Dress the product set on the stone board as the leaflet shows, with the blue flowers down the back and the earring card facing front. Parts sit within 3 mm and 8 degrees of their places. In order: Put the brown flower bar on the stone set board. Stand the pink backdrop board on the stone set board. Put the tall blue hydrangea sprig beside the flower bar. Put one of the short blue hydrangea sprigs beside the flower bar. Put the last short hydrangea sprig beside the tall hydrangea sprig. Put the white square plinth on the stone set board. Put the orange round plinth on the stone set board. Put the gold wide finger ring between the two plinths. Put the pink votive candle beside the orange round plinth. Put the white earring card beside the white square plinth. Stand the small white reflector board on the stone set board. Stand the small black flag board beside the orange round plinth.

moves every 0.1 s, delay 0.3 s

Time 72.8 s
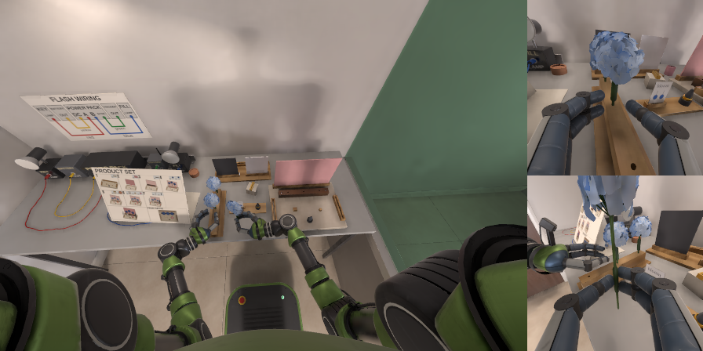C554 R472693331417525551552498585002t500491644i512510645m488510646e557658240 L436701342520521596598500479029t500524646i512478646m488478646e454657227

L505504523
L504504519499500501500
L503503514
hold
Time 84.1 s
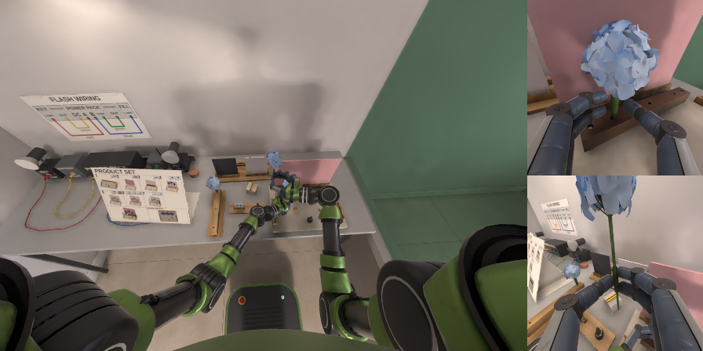C554 R516654361442521579580498560002t500491645i512510645m488510645e555658243 L533699372543521588590502456023t500520645i512481646m488480647e455655259

R560542506500513500500 L471493485497498501500
R557545512501513501500 L476495490
R552547520501513500500 L483497494498499501500
R546547526501512500500 L491498497499499500500
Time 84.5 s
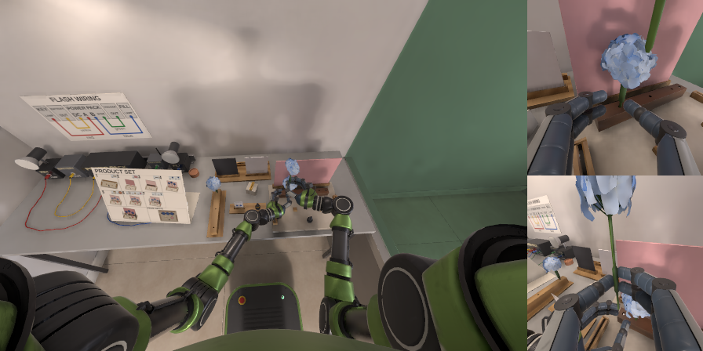C554 R535666362452520585587498550002t500491645i512510645m488510645e553658240 L525697366541524588590502457023t500520645i512481646m488480647e450658250

R538543528501511500500
R531538527501510500500
R522529522501508500500
R515520516
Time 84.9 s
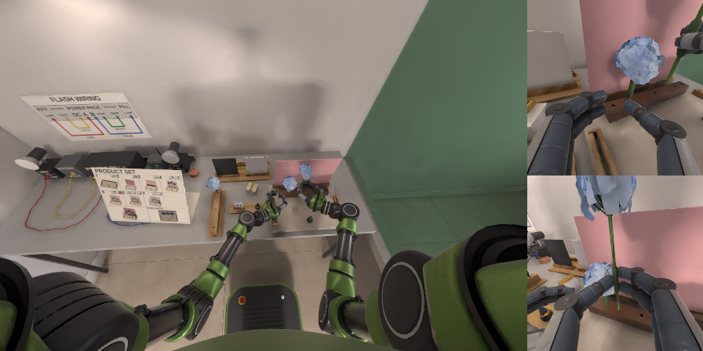C554 R551680369463519591592498538002t500491645i512510645m488510645e555658246 L521696364540526588591502458023t500520645i512481646m488480647e448658247

R508511510
R504505505 L499499499
hold
R500500500500501500500
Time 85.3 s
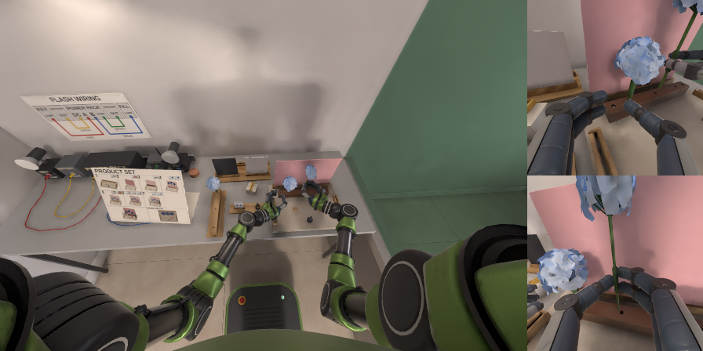C554 R557688375469518593595498532002t500491645i512510645m488510645e557658251 L520696364540526588591501459023t500520645i512481646m488480647e448658247

hold
hold
hold
hold
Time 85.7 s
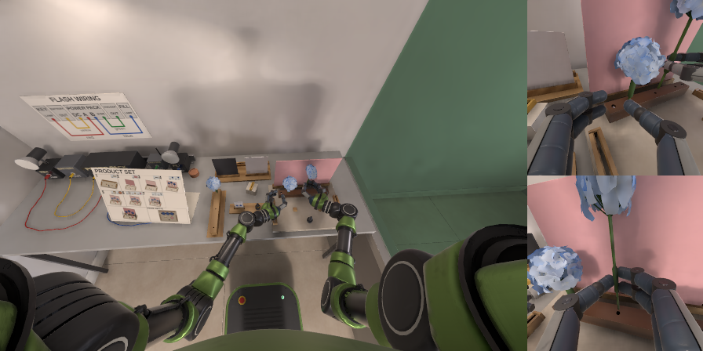C554 R557689376469518594595498531002t500491645i512510645m488510645e558658252 L520696364540526588591501459023t500520645i512481646m488480647e448658247

R499502499499500499500
R498504500
R498506500
R498506500499500500500
R499507499
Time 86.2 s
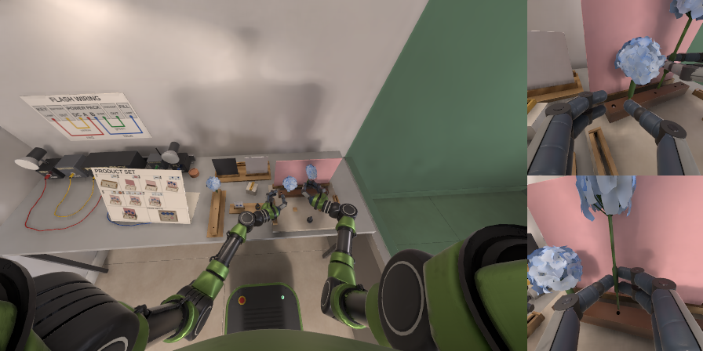C554 R557689376470519593595498531002t500491645i512510645m488510645e558658252 L520696364540526588591501459023t500520645i512481646m488480647e448658247

R499507499
R500507499
R500507499
R500507499
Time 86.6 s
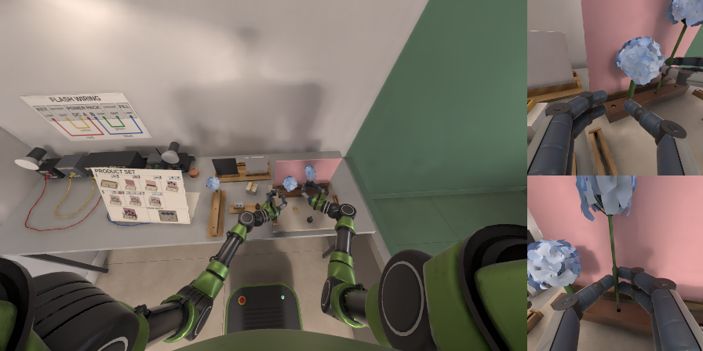C554 R557692376470519593595498531002t500491645i512510645m488510645e558658253 L520696364540526588591501459023t500520645i512481646m488480647e448658247

R499506499
R499507499
R499507499
R499507499
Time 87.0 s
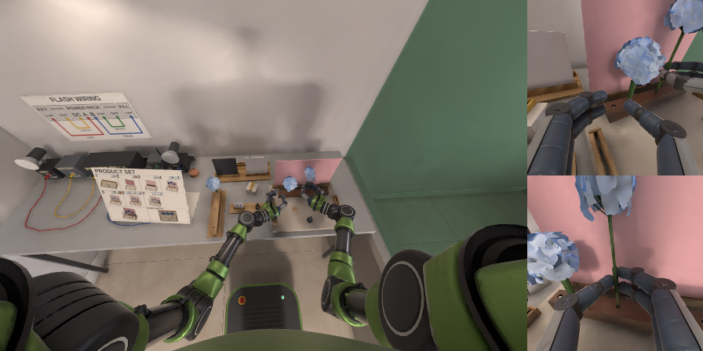C554 R557694376470519593595498531002t500491645i512510645m488510645e558658253 L520696364540526588591501459023t500520645i512481646m488480647e448658247

R500507499
R500507499
R500507499
R500507499
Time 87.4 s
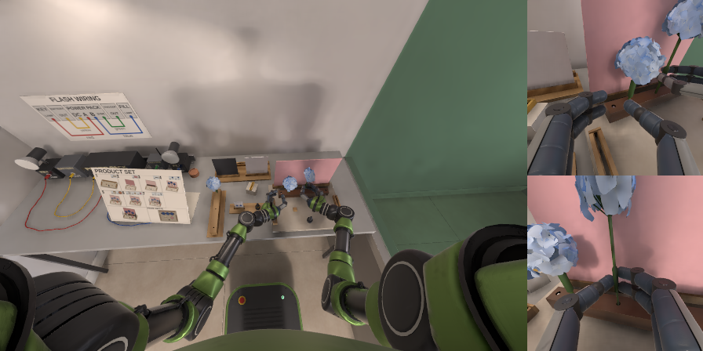C554 R557696376470519593595498531002t500491645i512510645m488511645e558658254 L520696364540526588591501459023t500520645i512481646m488480647e448658247

R499507499
R499507499
R499506499
hold
